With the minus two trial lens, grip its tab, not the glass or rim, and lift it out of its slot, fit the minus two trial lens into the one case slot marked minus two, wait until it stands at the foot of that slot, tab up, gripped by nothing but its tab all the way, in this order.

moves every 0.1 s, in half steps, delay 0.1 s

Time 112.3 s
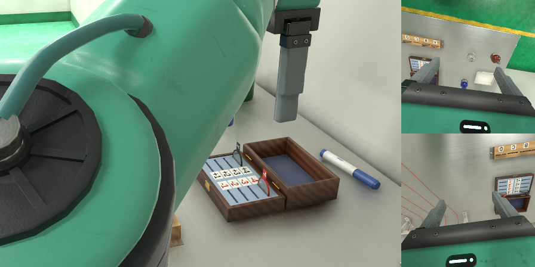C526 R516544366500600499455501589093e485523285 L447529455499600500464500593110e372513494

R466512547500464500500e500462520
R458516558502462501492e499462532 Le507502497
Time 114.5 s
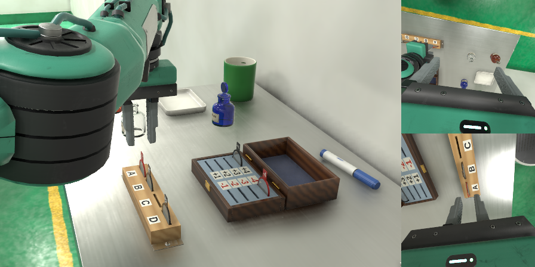C526 R478587423500600499406500465024e472532330 L447529455499600500464500593110e372513493

hold
hold
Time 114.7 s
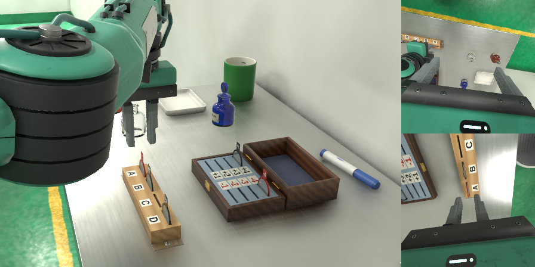C526 R478587423500600500407500464024e472532330 L447529455499600500464500593110e372513493

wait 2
R496496495
hold
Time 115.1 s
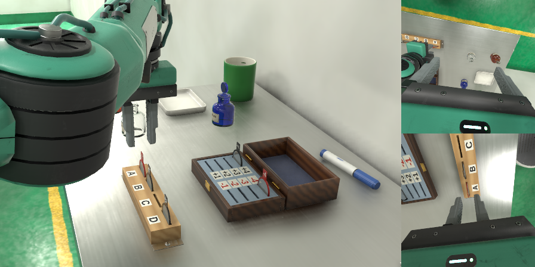C526 R478587423500600500407500464024e472532330 L447529455499600500464500593110e372513493

hold
hold
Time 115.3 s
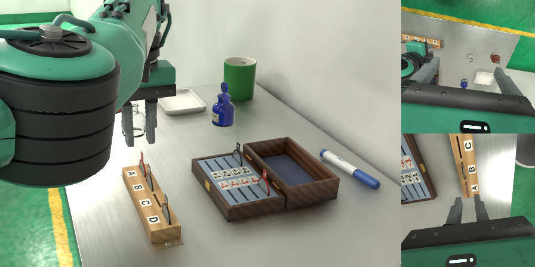C526 R478587423500600500407500464024e472532330 L447529455499600500464500593110e372513493

R501506496
R501514496
R501522496
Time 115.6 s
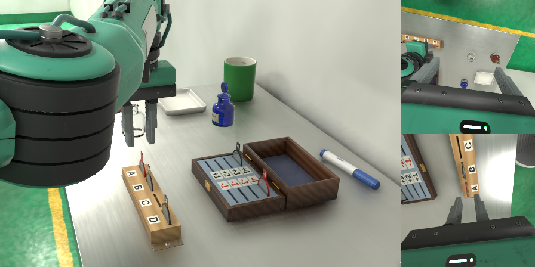C526 R478588423500600500407500465024e472533330 L447529455499600500464500593110e372513493

R501524496
R500520497
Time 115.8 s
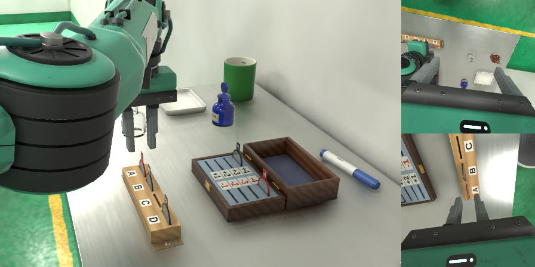C526 R478591423500600500406500465024e472534330 L447529455499600500464500593110e372513493

R500514497
R500508497
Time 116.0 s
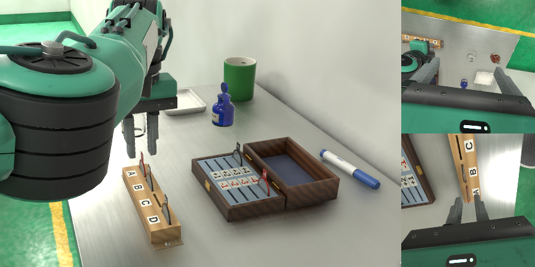C526 R478593423500600500406500465024e471535330 L447529455499600500464500593110e372513493

R500504497
hold
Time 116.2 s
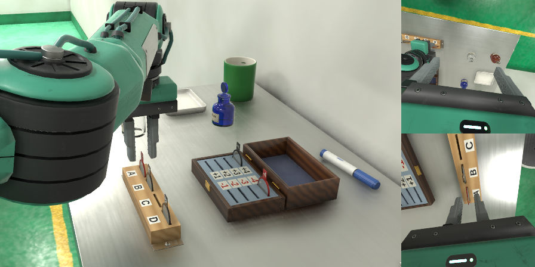C526 R478594422500600500406500465024e471536330 L447529455499600500464500593110e372513493

hold
R498498496500500500476
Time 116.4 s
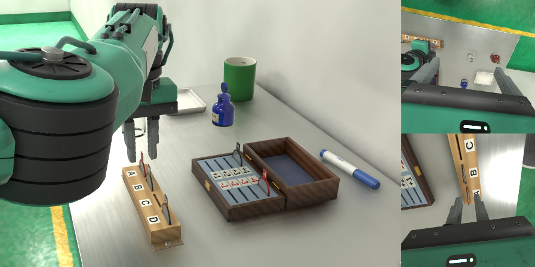C526 R478594423500600500406500465024e471536330 L447529455499600500464500593110e372513493

hold
hold
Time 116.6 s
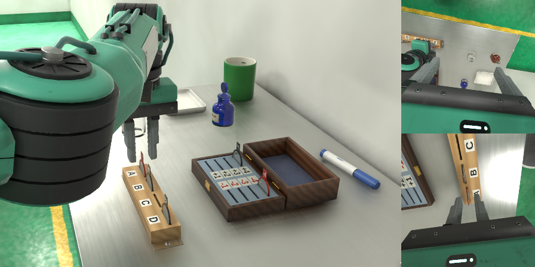C526 R478594422500600499407500465005e471536330 L447529455499600500464500593110e372513493

hold
hold
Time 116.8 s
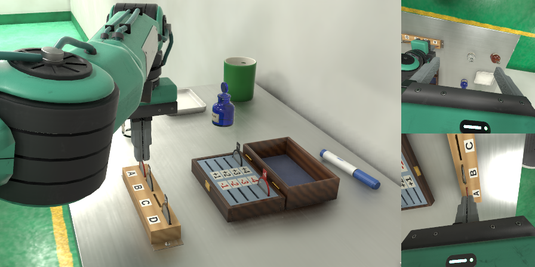C526 R478594422500600499407500465000e471536330 L447529455499600500464500593110e372513493

hold
R498490499
R498480499
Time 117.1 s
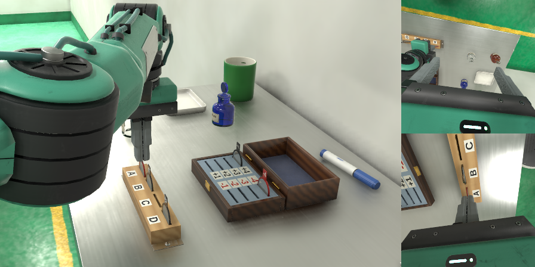C526 R478594422500600499407500465000e471535330 L447529455499600500464500593110e372513493

R500466497
R501456496e503474502
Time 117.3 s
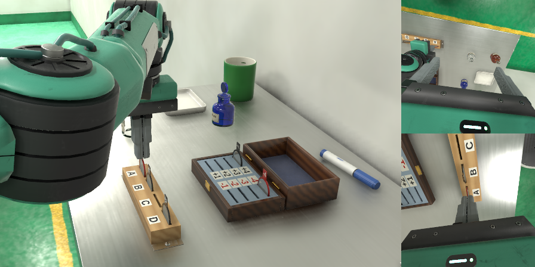C526 R478591423500600499407500465000e472534330 L447529455499600500464500593110e372513493

R506442495
R517436490
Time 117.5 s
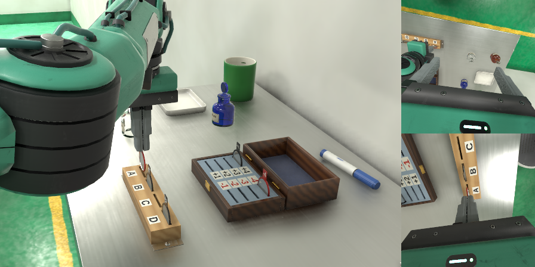C526 R479586422500600499407500465000e473530329 L447529455499600500464500593110e372513494

R542448479
R569466469
